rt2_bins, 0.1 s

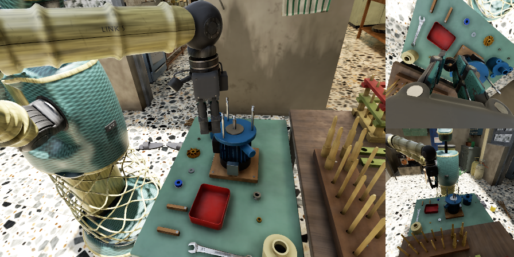R 698 -78 292, 0 0 -100, -41 91 0, 25. Camera 891 -493 597, -42 71 -57, 89 43 -13

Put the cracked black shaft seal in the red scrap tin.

0 127 116 111 128 128 117 219
